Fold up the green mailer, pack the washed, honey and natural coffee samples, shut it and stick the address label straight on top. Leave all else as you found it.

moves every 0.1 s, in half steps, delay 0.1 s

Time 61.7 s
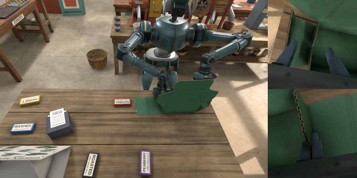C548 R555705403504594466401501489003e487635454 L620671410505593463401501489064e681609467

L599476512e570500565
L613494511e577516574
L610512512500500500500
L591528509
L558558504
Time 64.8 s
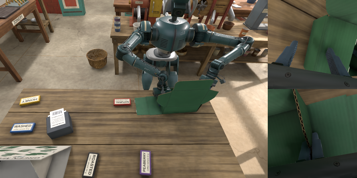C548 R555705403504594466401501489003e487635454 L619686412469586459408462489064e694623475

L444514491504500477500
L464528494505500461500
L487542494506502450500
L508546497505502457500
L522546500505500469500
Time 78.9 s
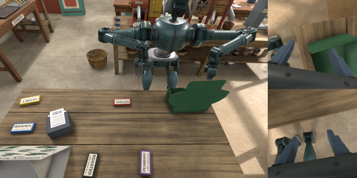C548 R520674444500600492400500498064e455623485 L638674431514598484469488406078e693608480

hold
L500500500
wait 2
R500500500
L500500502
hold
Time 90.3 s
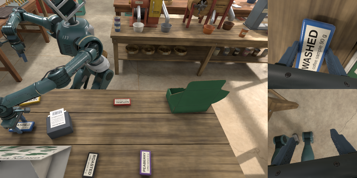C548 R299675477496600493417501556078e278622551 L347701355500600500502500400058e415626383

R540518412496418499500 L539460548498574498500e560462494
R541516410495416497500 L544468555496580499500
R541516410495414497500e501506409 L546470557498582498500
R540518412493414497500e507504412 L546470555498584498500
R540518412493414497500e513512409 L544470555498584498500
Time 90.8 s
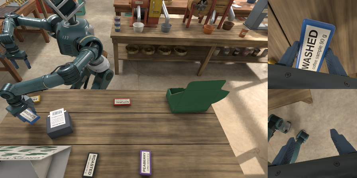C548 R310679454506599490401504484078e278624527 L357691368500600497438497421058e431619381

R542518412495414497500e518518406 L544470555496584499500
R542518412495414497500 L544470555496582499500
R540518412493414497500 L544468555498582498500
R538518414493414497500 L544468555497582496500e546492506
R538516414493416497500 L544470555497584496500e546490508
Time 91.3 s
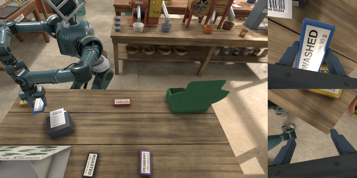C548 R320684431517598494441505419078e285630502 L369683382497600494401496485058e445616382

R538516414493416497500 L544472555498584498500e546492510
R538518414494416499500 L544472555498582498500
R535516419494418499500 L542470554496580499500
R529514432496432499500 L534474547498568498500
R519508454496454499500 L524482532500548498500
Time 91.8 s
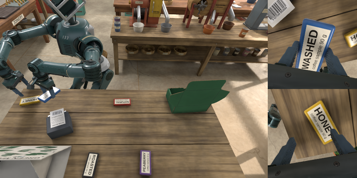C548 R330688409521598504512501401078e303635479 L380675397494600493417499556058e457616385

R510506474498474500500 L513490518500528498500
R500502490498488500500 L505496507
hold
L500500500
hold
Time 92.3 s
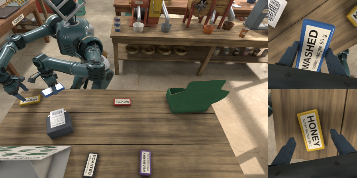C548 R332689404520598506529500404078e308636475 L382673400494600494428500570058e458616385

hold
hold
R502498500
hold
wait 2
R500512500
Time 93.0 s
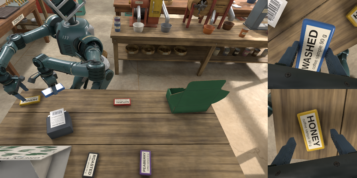C548 R332689404520598506529500404078e308635475 L382673400494600494428500569058e458616385

R501526504
R501548508e493516507
R502560510
R503556508
R503544506
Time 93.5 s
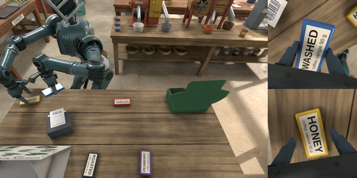C548 R333701406520598506529500404078e307641476 L382673400494600494428500569058e458616385

R500530502
R500522500
R500512500
hold
hold
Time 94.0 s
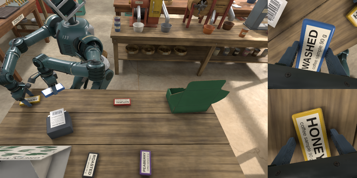C548 R333706406520598506529500404078e307643476 L382673400494600494428500569058e458616385

R500500500500500502477
hold
hold
hold
hold
hold
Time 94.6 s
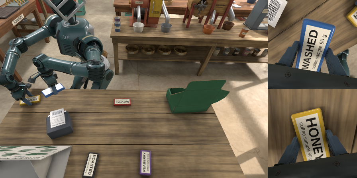C548 R333706406519598506529500404058e307643476 L382673400494600494428500569058e458616385

R500496500
R500484500
R498468502500504500500
R491456520502520500500
R482452540502540500500
R474458559502560502500e430468565
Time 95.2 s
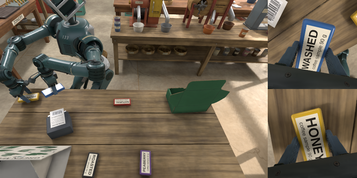C548 R331698410520598504515501401058e301639481 L382673400494600494428500569058e458616385

R468468572502576502500e424466580
R465472581504582501500
R463472581506582501500
R463472581507582503500
R463474581505582503500
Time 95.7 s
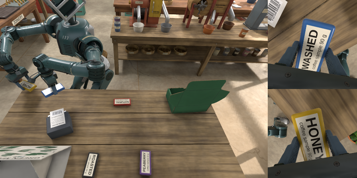C548 R322690430516598494446504416058e284632503 L382673400494600494428500569058e458616385

R463474581504582501500e465472591
R461472582504584501500e473470590
R461472582507584503500e479474589
R461474582507582503500e486480584
R461472584505582503500e491480589
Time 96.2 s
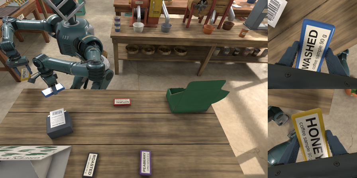C548 R312683452507599489403504475058e278626527 L382673400494600494428500569058e458616385

R461472584504582501500e497480588
R461472584504582501500
R461472582507582503500
R463474581507580503500
R466476575504572501500
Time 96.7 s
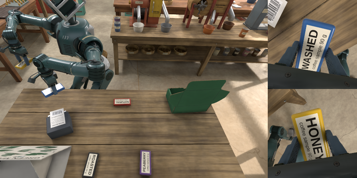C548 R302676474497600491412501547058e278622549 L382673400494600494428500569058e458616385

R475482557502554502500
R484488535502534502500
R492494515502518502500 L500500500
R499498504502506500500
hold
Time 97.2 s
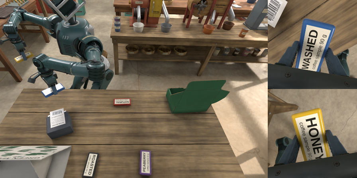C548 R299673482493600494429500570058e280623557 L382673400494600494428500569058e458616385

hold
hold
B498502502
B494506505
R500498500 B490511509
B486515513
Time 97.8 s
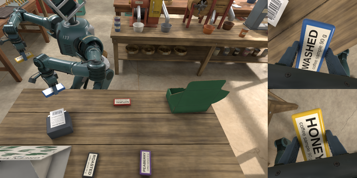C548 R301673481494600494428500569058e282623555 L385673400494600494427500569058e463616386

B482519516
B479522519
B476526522
B472529526
B469532528
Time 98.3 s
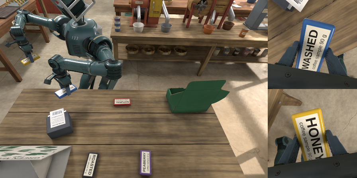C548 R318673474494600494423500564058e296623546 L408673399495600494423500564058e488616391

B467534530
B466535531
B464536533
B463538534
B462539534
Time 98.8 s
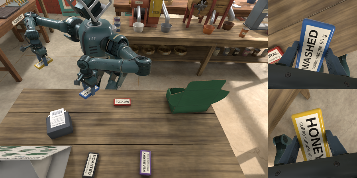C548 R348673465495600493417500555058e318623534 L446673401495600493416500554058e528616402

B463538534
B463537533
B464537532
B466536531
B468533530
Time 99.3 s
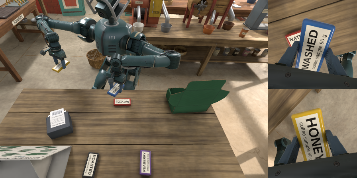C548 R381673460496600493411499545058e343623524 L486673407496600493410500544058e567616418

B470530527
B472528525
B476526522
B480522519
B483518516
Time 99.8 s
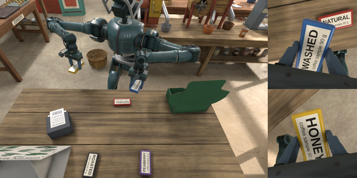C548 R407673458496600492407499536058e361623519 L516673416497600492406500535058e594616433

B487514513
B491510509
B495506504
B498502502
B499502502
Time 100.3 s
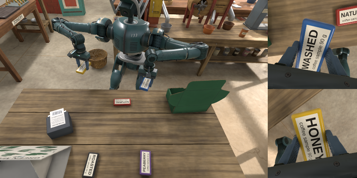C548 R416673458497600492406499533058e367623518 L527673419497600492405500532058e602616439

R500500500 B499506504
B498510506
B497514509
B497517511
B496520513
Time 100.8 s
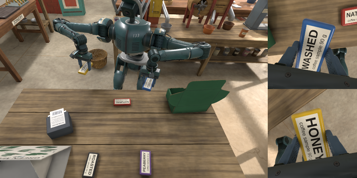C548 R422673456497600492405500531058e373623514 L533673420497600492405500530058e610616440

B496523515
B495526517
B494529519
B494531521
B493533522
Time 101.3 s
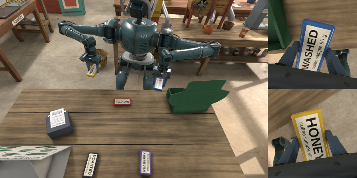C548 R440673449497600492403500525058e388623504 L553673420498600492403500524058e629616446

B493535523
B492536524
B493537525
B492539526
B492540527
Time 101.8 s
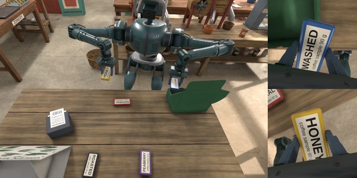C548 R466673442498600492401500516058e410623491 L581673423499600492401500516058e655616455

B492540527
B492540527
B492541526
B492540526
B492539526
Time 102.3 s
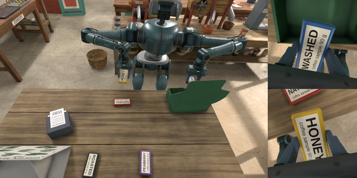C548 R496673436499600491400499507058e435623480 L612673429499600492400500506058e683616468

B492538525
B492537524
B493535523
B493532522
B494530521
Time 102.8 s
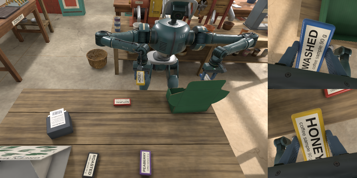C548 R523673434500600491400499498058e458623472 L640673437500600492400500497058e706616482

B494528519
B495525517
B496522514
B497519512
B497517511
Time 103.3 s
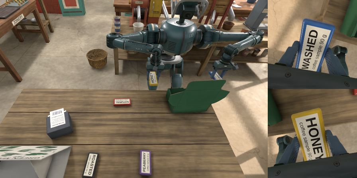C548 R542673434500600491400499492058e474623468 L659673444500600492400500491058e721616493

B497513509
B498509506
B499506504
hold
hold
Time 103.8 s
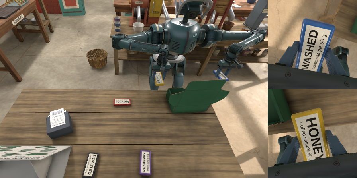C548 R550673434500600491401499489058e480623467 L666673447501600492401500488058e726616497

hold
hold
hold
hold
L486500492
L469502483
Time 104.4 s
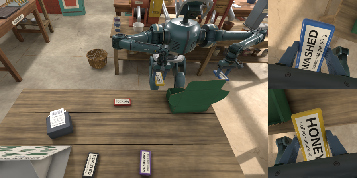C548 R550673434500600491401500489058e480623467 L666673447501600492401500488058e725616496

L440504470502500500500
L415506456504500501500
L400508446e422470402
L393510443502500502500
L391508441502500500500
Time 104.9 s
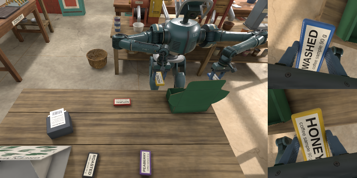C548 R550673434500600491401499489058e480623467 L647675437501600494401500488058e709610474

L388508440504502501500
L388508440
L390508439502500502500
L390506439502500502500e385508446
L390508439
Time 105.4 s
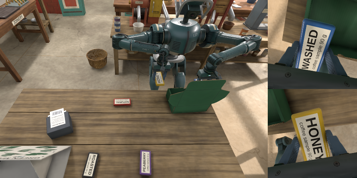C548 R550673434500600491401499489058e480623467 L618677421501600498401500488058e681612455

L395508443502500502500
L404508447
L430504459
L457502473
L482500487500500500500
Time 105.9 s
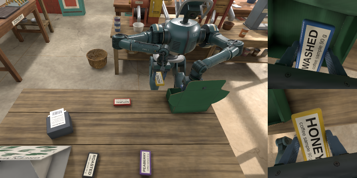C548 R550673434500600491401499489058e480623467 L594679409500600500401500489058e656617449

hold
hold
hold
L500516498
L497538496
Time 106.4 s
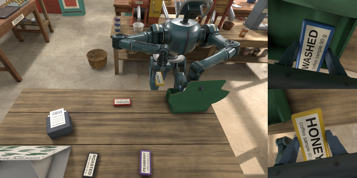C548 R550673434500600491401500489058e480623467 L593679408500600500401500489058e655618449

L498568498
L498588500
L500592500
L500580500
L500556500
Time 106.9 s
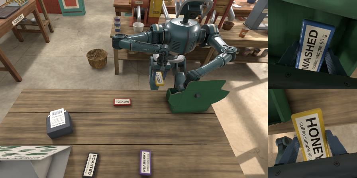C548 R550673434500600491401500489058e480623467 L593699407500600500401500489058e653629447

L498536500
L500516500
hold
hold
L500502500500500500512
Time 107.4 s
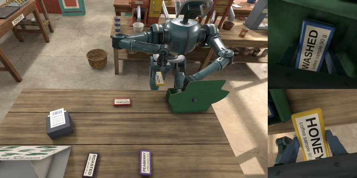C548 R550673434500600491401500489058e480623467 L592706407500600500401500489058e653631447

hold
L500500500
hold
L500490500
L500474500
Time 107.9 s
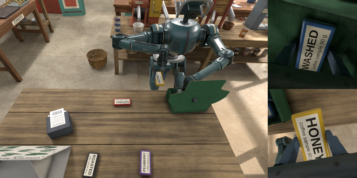C548 R550673434500600491401500489058e480623467 L593706407500600500401500489070e653631447

L500446500e505462503
L500414500
L504398501
L511402506
R508500497 L534424519500500500500
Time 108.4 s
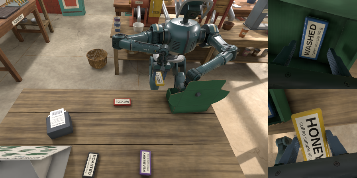C548 R550673434500600491401500489058e480623467 L593687407500600500401500489070e656619448

R521500492 L565456536498500500500
R546502482498500500500 L593480547496500501500
R572504472496500499500 L609488555
R595506462494500499500 L614492560498500498500e619474545
R606508458494500499500 L616492561498500498500e615476556
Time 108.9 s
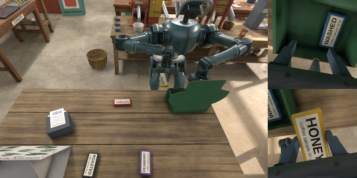C548 R561674430501599490401500489058e491621455 L613677418500600497401499489070e682611455

R612508457492500499500 L616492563498500498500
R614508454492502499500e605488440 L616492561498500498500
R616508454493502497500e607488449 L616494561498500498500
R614508454493500497500e608498457 L616494561498500498500
R608508457492500499500e606506466 L612492560496500499500
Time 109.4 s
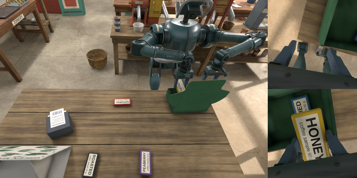C548 R591676418501599484401500490058e519618440 L643675434500600494401500489070e711610476

R602506458492500499500e604504476 L607492557
R585504465 L589494548498500498500
R556502474496500499500 L562496532
R530502485 L536498518
hold
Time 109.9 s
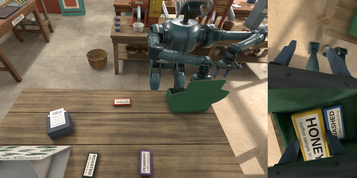C548 R612678410502598480401499490058e538620436 L665673446500600491401499489070e726616496

hold
hold
R500498500
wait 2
L500502498
hold
